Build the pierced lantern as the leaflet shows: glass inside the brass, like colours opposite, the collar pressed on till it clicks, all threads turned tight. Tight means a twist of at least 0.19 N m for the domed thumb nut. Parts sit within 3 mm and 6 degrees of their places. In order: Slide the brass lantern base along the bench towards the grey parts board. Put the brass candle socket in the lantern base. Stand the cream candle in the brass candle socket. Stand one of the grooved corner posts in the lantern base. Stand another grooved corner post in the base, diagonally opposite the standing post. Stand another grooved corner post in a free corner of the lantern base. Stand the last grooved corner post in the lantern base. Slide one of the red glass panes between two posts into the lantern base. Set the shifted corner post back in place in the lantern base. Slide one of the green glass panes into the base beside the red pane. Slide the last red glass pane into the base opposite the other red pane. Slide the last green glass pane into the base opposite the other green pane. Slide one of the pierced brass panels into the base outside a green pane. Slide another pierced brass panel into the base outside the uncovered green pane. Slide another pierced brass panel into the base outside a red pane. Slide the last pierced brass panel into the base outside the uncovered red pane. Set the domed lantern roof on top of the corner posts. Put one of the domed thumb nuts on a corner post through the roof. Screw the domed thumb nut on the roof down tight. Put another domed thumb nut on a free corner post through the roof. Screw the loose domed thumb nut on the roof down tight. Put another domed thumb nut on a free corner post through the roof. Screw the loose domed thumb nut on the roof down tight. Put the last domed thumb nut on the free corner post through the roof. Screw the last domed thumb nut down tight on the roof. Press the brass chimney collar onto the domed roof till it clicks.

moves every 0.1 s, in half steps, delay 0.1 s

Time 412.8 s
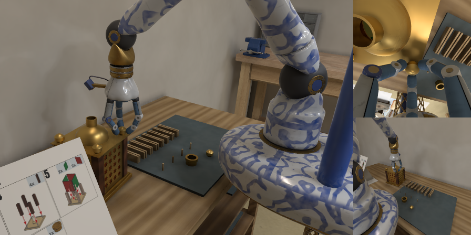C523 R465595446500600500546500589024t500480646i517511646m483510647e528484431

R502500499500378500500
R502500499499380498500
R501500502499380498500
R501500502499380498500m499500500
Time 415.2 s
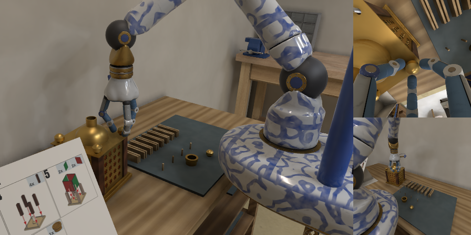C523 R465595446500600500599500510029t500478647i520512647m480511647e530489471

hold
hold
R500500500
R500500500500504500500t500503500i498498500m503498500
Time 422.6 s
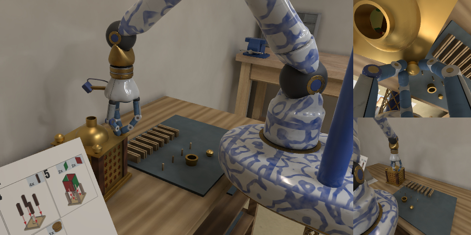C523 R466596446500600500549500587022t500481646i518512647m488490638e528484431

Rt500494500i504502500m489514507
Ri502500500m489521508
Rt500498501m493518506
R500496500m500509502
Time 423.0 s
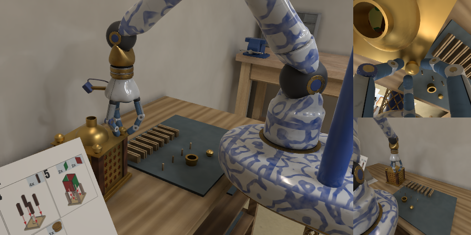C523 R466596446501600500549500587033t500475646i521513646m478507645e528484431

R500478500501502502500t500501500m502502500
R498454501501504502500t500501500
R501432502
R507418505m501500500
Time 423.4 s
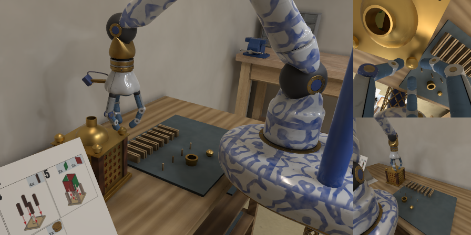C523 R466587446500600500550500586033t500476646i521513646m478512646e533481431

R524414520
R543422537499498498500
R562458555499496498500
R574496563499496498500
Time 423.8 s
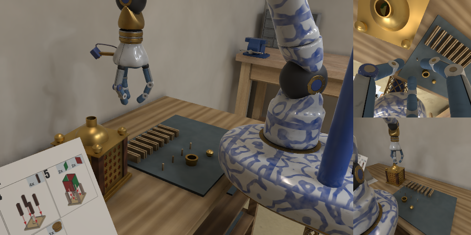C523 R474572453499600500549501587032t500476646i521512646m479512646e545474435

R578524565502496499500
R578536565502496499500
R577542567500496497500
R577542567499496498500
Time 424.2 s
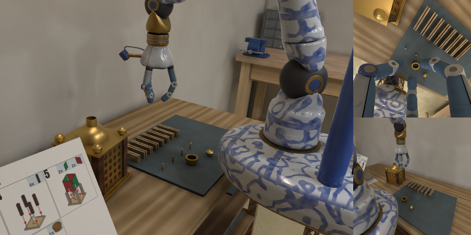C523 R490579468500600500547500588032t500476646i521512646m479512646e552471440

R577542564500496500500
R577542564502496499500
R576542565502496499500
R576542565500496500500
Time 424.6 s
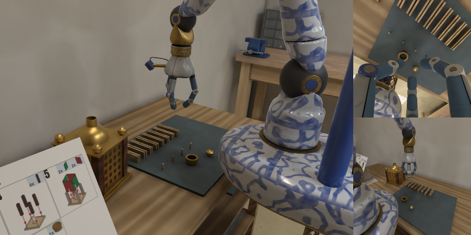C523 R507589482500600500544500590032t500476646i521512646m479512646e554470445

R577542564500496500500
R577542564502496499500
R576542565502496499500
R576542565502496499500
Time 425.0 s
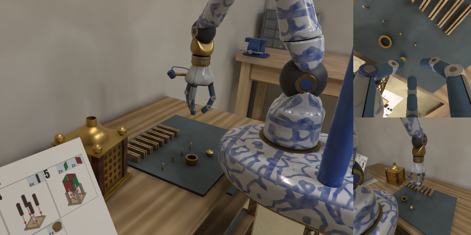C523 R523598496500600500541501591032t500476646i521512646m479512646e551472453

R577542564502496499500
R577542564500494500500
R577542564
R577542567502496499500
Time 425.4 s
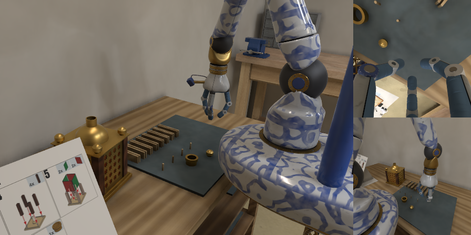C523 R539607510499600499539501592032t500476646i521512646m479512646e550476467

R577540567502496499500
R574540563502496499500
R569538557502496499500
R560534549500496500500
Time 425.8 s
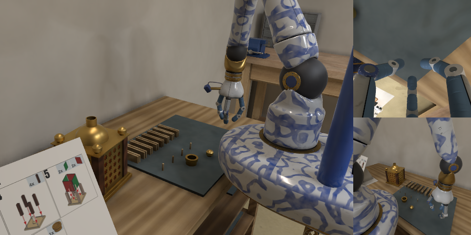C523 R553615522500600500536500593032t500476646i521512646m479512646e552481479

R542528536
R525522521
R510512510502498499500
hold
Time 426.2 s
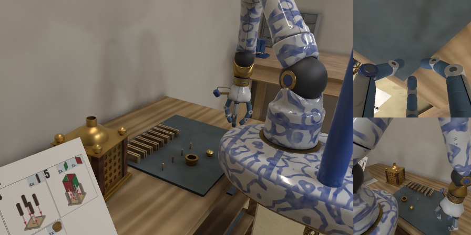C523 R561620529500600499535501594032t500476646i521512646m479512646e556487490

hold
hold
B500502500
B500510500
B500520500
